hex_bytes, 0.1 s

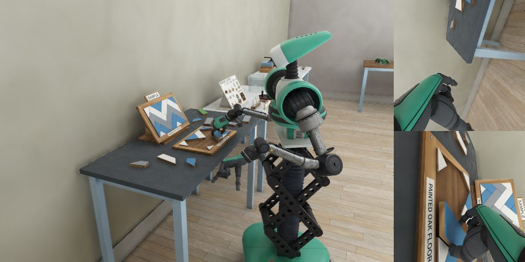R 115 725 1896, -15 86 49, -95 0 -30, 28, tips 16 17 124, 16 76 125, 6 45 63, -10 42 56, -22 42 51. L 101 661 1132, -36 76 -53, 83 0 -56, 72, tips 15 12 123, 15 -105 124, 6 -43 74, -10 -40 66, -22 -39 60. Base. Camera 773, -1 35 94, 100 3 0

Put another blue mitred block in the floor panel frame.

81080F8208857FB7B0DDD800800800800800800800800800800800800800800800800800800800800800414800800800800800800800800800800800800800800800800800800
